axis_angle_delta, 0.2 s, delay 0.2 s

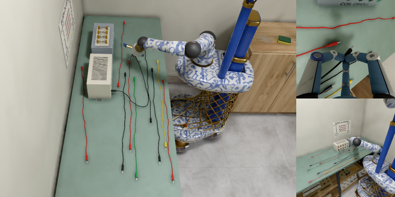R 519 9 71, 22 -50 -84, -62 -74 28, 4, tips 0 -11 132, 7 4 130, -9 6 131. Base. Camera 438 1528 1397, -2 -65 -76, -100 -6 7

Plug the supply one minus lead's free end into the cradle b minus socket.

position: 1.2 -1.6 0.6; rotation: -0.10 -0.06 0.99 17.8; gripper: 0.0; thumb: 0.0 0.4 -0.2; index: -0.3 -0.3 -0.2; middle: 0.5 -0.4 -0.4
